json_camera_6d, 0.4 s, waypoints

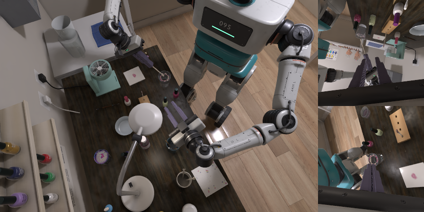R -44 -204 969, 60 39 70, -79 15 59, 1. L 49 6 837, -40 -62 68, -77 63 12, 27. Base. Camera 994, -4 -40 -91
{"right": {"position": [-0.044, -0.204, 0.969], "rotation": [-0.120, 0.910, -0.397, -0.792, 0.153, 0.591], "gripper": 0.001}, "left": {"position": [0.049, 0.006, 0.837], "rotation": [0.501, 0.473, 0.725, -0.770, 0.626, 0.124], "gripper": 0.027}, "base": [0.000, 0.000, 0.000]}

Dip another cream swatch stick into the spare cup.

{"right": {"position": [-0.044, -0.201, 0.975], "rotation": [-0.122, 0.910, -0.397, -0.792, 0.152, 0.592], "gripper": 0.000}, "left": {"position": [0.046, 0.001, 0.840], "rotation": [0.482, 0.501, 0.719, -0.778, 0.622, 0.089], "gripper": 0.020}, "base": [0.000, 0.000, 0.000]}
